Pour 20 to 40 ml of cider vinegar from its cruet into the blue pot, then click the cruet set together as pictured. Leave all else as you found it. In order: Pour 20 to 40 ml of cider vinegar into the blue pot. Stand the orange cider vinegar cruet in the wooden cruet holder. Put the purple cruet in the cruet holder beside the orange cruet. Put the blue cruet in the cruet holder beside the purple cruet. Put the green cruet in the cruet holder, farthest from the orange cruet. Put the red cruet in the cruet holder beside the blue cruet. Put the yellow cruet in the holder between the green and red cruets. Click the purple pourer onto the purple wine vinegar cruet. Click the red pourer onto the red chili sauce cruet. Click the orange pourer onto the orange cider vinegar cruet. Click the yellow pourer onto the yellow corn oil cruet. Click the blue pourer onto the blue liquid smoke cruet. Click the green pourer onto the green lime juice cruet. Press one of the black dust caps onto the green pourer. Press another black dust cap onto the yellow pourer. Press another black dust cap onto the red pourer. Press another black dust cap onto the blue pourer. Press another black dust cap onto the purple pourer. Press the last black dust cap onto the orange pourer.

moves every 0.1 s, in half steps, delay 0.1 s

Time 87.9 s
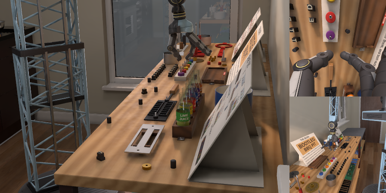C517 R541607751510599497597490476004t500481674i530617663m500509674r470618663e509426757

R491522523r500508493
R496510508m500505502
hold
hold
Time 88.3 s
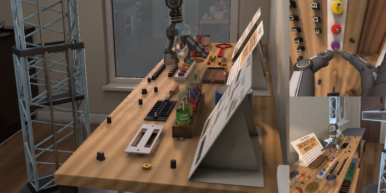C517 R540611756510599497597490476020t500477676i530623659m500521678r470621660e510428759

R499502498i500502498r500504496
R502516499
R500532500t500501500m500498500r500503497
R500542500t500505500i500502498m500495500
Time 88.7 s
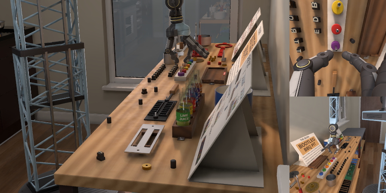C517 R540613756510599497597490476020t500477676i530623659m500521678r470622660e511431759

R500542500m500495500r500503497
R499538498t500505500m500495500
R499530498t500505500m500495500
R499518498t500505500m500495500
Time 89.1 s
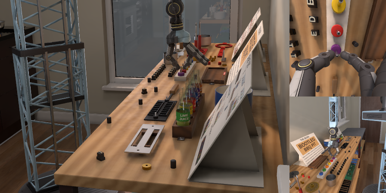C517 R540621756510600497597490476010t500482676i530622659m500515678r470621660e514439758

Rt500505500m500495500
Rt500499500m500494500
Rt500505498i500502498m500490496r500503497
R500498500t500517492i500499501m500472485r500500499
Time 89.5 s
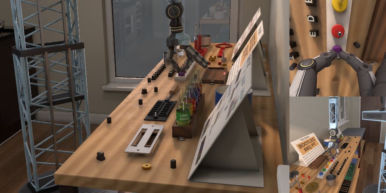C517 R540623755510599497597490476005t500484676i530622659m500512679r470621661e515439758

R500484500t500529484i500495504m500460472r500497503
R500470497t500532482i500492506m500457470r500494504
R500458484t500533482i500491507r500494504
R499456464t500532482i500492506m500458472r500493505
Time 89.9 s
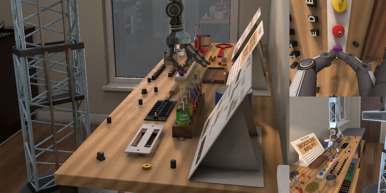C517 R540618755510599497597490476001t500485676i530615665m500509677r470613666e513434757

R501454429i500492505r500492505
R501454401i500494504r500492505
R501454382i500495503r500493504
R502456377501500502500i500494503r500493504
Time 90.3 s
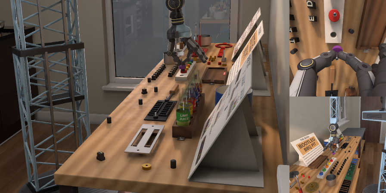C517 R540609740510599497597490476001t500485675i530607670m500509677r470606671e510426742

R502456377
R500456375i500496502r500495502
R500456375i500495502
R503456375i500495502r500497501
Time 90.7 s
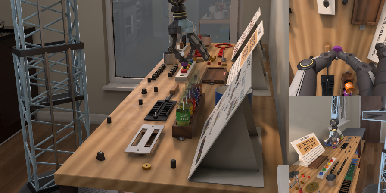C517 R541601715510600498597490476001t500485675i530601673m500509677r470599675e505418720

R503458375i500495502r500496502e464474418
R503458375
R502458374
R500458375
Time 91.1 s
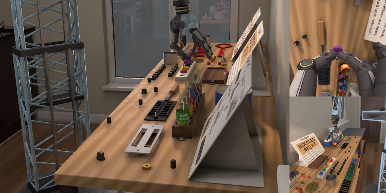C517 R541592690509600498597490476001t500485675i530596675m500509677r470595676e497414703

R502458374
R503460375
R502464374498500501500
R502470377
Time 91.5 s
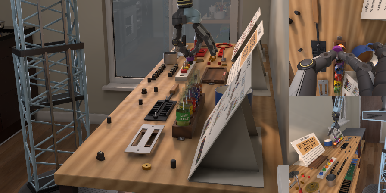C517 R542584664509600498597490476001t500485675i530596676m500509677r470594677e488411689

R502482389
R500498409
R501518445500500500500
R501530476i500498501m500459473
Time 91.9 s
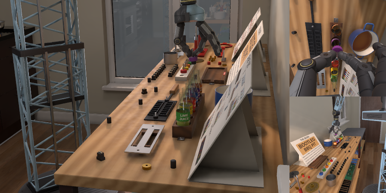C517 R542581643509600498597491476001t500485675i530596676m500509677r470594677e485415678

R502524496
hold
hold
hold
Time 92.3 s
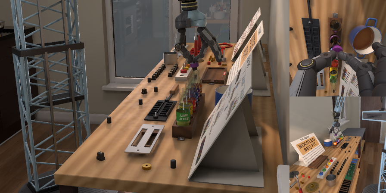C517 R543585642509600498597491476001t500485675i530594676m500509677r470594677e486418677

R500502500501500504500
R501504502502500509500
R504504502502500512500
R504504502502500512500
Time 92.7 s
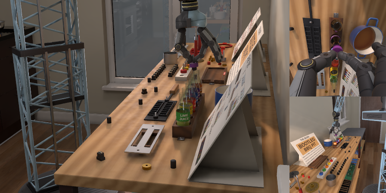C517 R543585642505600499597495476001t500485675i530594676m500509677r470594677e488419679

R503508500502500512500
R503512500502500509500
R502516499
R500520500500500503500t500533481
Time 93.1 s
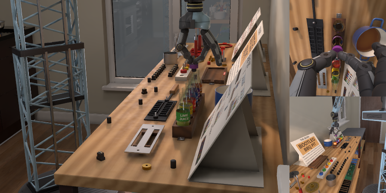C517 R543587642498600500597502476001t500485675i530594676m500509677r470594677e491423680

R498520501
R500518500
R500512500
hold
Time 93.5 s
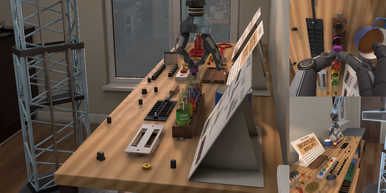C517 R543591642497600500597503476001t500485675i530594676m500509677r470594677e493426680

hold
hold
R500510500499500493500
R497522500498500488500
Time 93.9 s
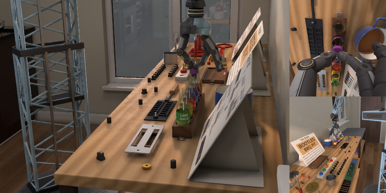C517 R543592642498600500597502477001t500485675i530594676m500509677r470594677e493426679

R494530499498500491500
R498538501499500496500t500531483m500457471
R501538502
hold
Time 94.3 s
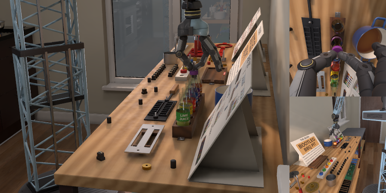C517 R543593642503600498597497476001t500484675i530594676m500509676r470594677e492426678

hold
hold
R498526501
R498514501
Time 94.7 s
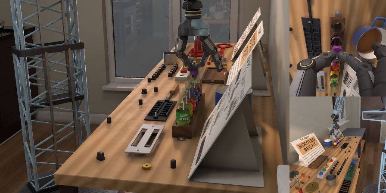C517 R543593642502600499597498476001t500484675i530594676m500509676r470594677e492426678

R498500501
R498486501
R498476501
R500468500
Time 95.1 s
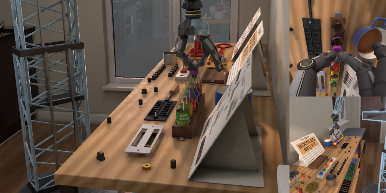C517 R543592642502600499597498477001t500484675i530594676m500509676r470594677e490424678

R500478500
hold
hold
hold
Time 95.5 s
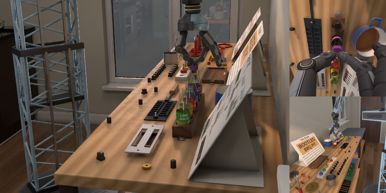C517 R543588642503600499597497477001t500484675i530594676m500509676r470594677e490422679

hold
R501510502t500520491m500472485
R500522500t500504499m500495498
R500524500t500499500m500500501
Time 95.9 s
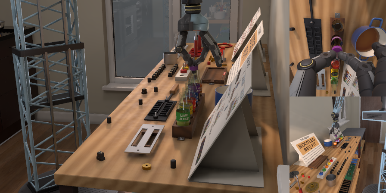C517 R543590642503600499597497476001t500484676i530594676m500509677r470594677e490423679

R502514499m500500499
R500504500t500499499m500500499
Rt500499499m500500499
Rt500496499m500503499
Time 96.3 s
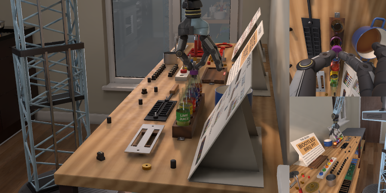C517 R543592642503600499597497476006t500482676i530594676m500511677r470594677e491425678

Rt500493500i500514493m500509500r500514493
Rt500493500i500520489m500510501r500517491
Rt500496500i500523486m500507501r500517490
Rt500500501i500516489m500503501r500514490
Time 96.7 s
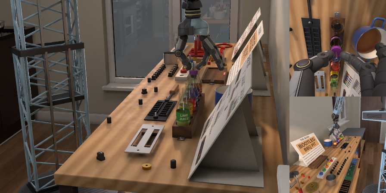C517 R543592642503600499597497476020t500476676i530609669m500519677r470607670e491425678

Rt500501500i500511491r500513490
Ri500506494r500511491
Rt500501500
Ri500503497r500504497
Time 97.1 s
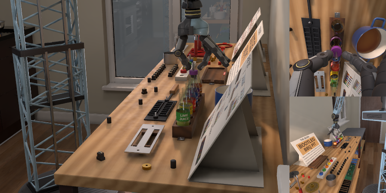C517 R543592642503600499597497476021t500476676i530620661m500521678r470622659e491425678

R500498500i500503497
R500486500i500506495
R498468501
R499462511i500504497
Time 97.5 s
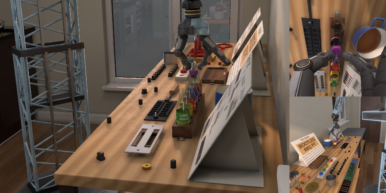C517 R543591642503600499597497477021t500477676i530620661m500521678r470625657e490423679

R500468528i500503497
R500486560
R502500587
R499512612500500500500
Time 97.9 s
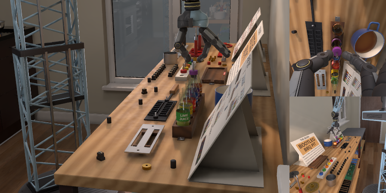C517 R543586650503600499597497476021t500477676i530624658m500521678r470625657e491417685

R500516619500500497500
R500520622
R499522621
R501524624499500498500
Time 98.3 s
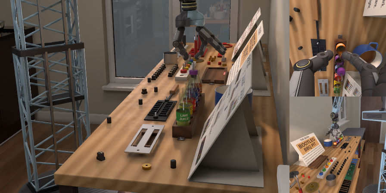C517 R543589674505600499597495476021t500477676i530625657m500521678r470625657e496415699

R502524625
R501524624500500497500
R499524621
R499524621
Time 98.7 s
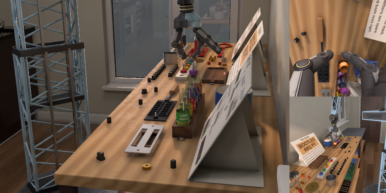C517 R543594699506600498597494476021t500477676i530625657m500521678r470625657e502416715

R501522624500498497500
R503522622
R500522622500500497500
R499524621
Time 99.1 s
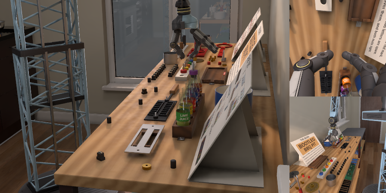C517 R543599724508600498597492477021t500477676i530625657m500521678r470625657e506419734

R500524622500500497500
R501524624
R500524622
R499524618
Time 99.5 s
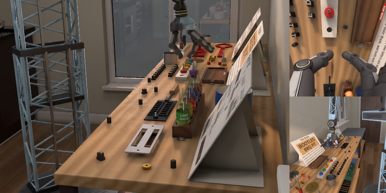C517 R544604749509600498597491476021t500477676i530625657m500521678r470625657e508423756

R498524608500500497500
R499524581
R500526550
R501518520
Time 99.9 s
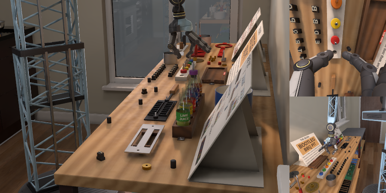C517 R543609768510599497597490476021t500477676i530625657m500521678r470625657e507428771

R499508506
hold
hold
R502516499
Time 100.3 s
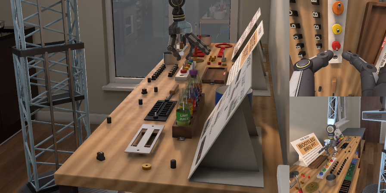C517 R543611770510599498597490476021t500477676i530625657m500521678r470625657e508429771

R503534497t500502500m500499500
R502544499t500505500m500495500
R502542499
R500538500t500505500m500495500
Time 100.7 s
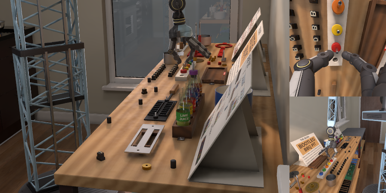C517 R544617770510600498597490476016t500479676i530625657m500519678r470625657e511436771

R499532498t500505500m500495500
R499518498t500505500m500495500
Rt500505500m500495500
Rt500505500m500498500
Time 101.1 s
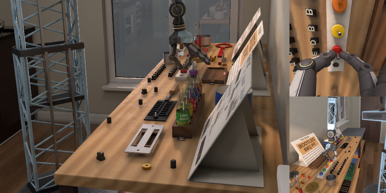C517 R544623769510599498597490476006t500484676i530625657m500514678r470625657e512440771

R498500501t500506498i500499501m500490496
Rt500517491i500494505m500472485r500496503
Rt500527484i500493506m500457472r500493506
R500492500t500530482i500492506m500456470r500493506
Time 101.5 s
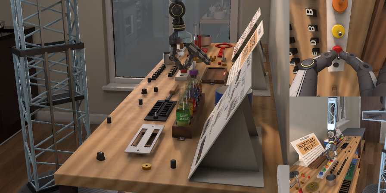C517 R544623770510599498597490476002t500486676i530622659m500511677r470622659e512440771

R502476499t500531482i500492506r500492506
R498464491i500492506m500457472r500492506
R495458478i500492505r500492506
R489458452i500492505r500492505
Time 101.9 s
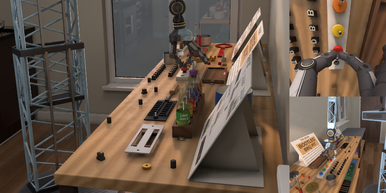C517 R543618769510599498597490476001t500486676i530612667m500510677r470613666e511435769

R483458423i500492505r500492505
R475458398i500492505
R474458387i500492505r500494503
R473460382i500493504r500495503
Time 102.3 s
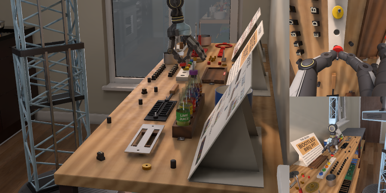C517 R540609752510599498597489476001t500486676i530603673m500510677r470605672e510425752

R471460381r500495503
R473460380t500531482r500495502
R473462380500500500500r500498501
R471462381
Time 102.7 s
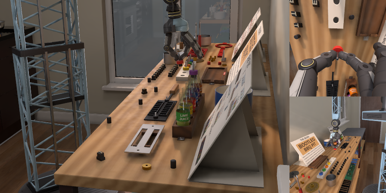C517 R535601728510599498597489477001t500486676i530597676m500510677r470598675e505417730

R471462381i500499500m500458473r500497501
R471462381r500498501
R474462381
R476464380i500498500r500498500
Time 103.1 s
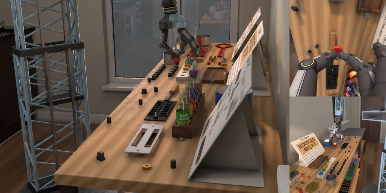C517 R529593704511599498597489477001t500486676i530596676m500510677r470596676e496410709

R477464379
R480466379502500499500
R484468378
R490472376
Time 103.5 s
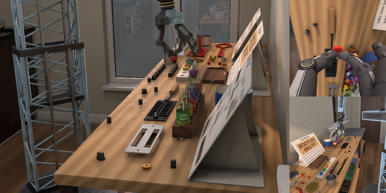C517 R525586680511599499597489477001t500486676i530594676m500510677r470594676e484406689

R496476373e453498430
R503480375e459506435
R508484374
R515490374
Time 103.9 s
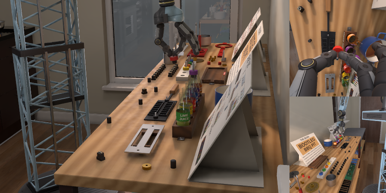C517 R525581651511599499597489477001t500486676i530594676m500510677r470594676e475407675

R523494374
R529498378499500498500
R531500378
R528504386
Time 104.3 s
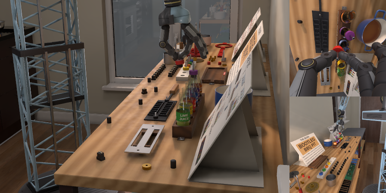C517 R530581629511599499597489477001t500486676i530594676m500510677r470594676e471415663

R525506401
R519512432
R510522465
R504522489
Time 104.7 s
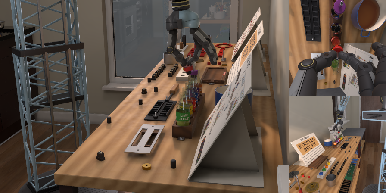C517 R534583611511599499597489476001t500486676i530594676m500510677r470594676e470423655

R500514500
hold
hold
hold
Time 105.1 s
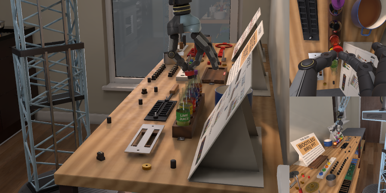C517 R535585611512599499597488477001t500486676i530594676m500510677r470594676e470425655

hold
R501500502501500504500
R503502500502500512500
R506504501501500514500
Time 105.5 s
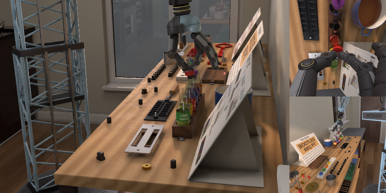C517 R535585611510600499597490477001t500486676i530594676m500510677r470594676e473426656

R506508501500500516500t500532481m500459474
R506510501500500516500
R503516500500500513500
R503524500
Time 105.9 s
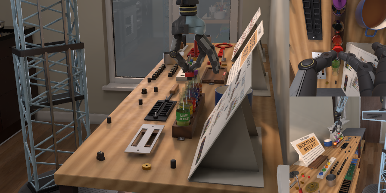C517 R536587611499600500597501477001t500486675i530594676m500510677r470594676e479430660

R500530500499500498500
R497530500496500493500
R496530501497500490500
R498528501
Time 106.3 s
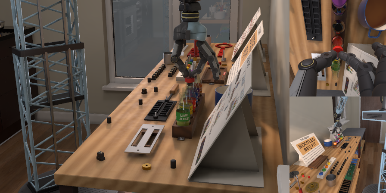C517 R536592611500600499597499476001t500486675i530594676m500510676r470594676e479433658

R500534500
R503534500t500530483m500457472
R503534500
hold
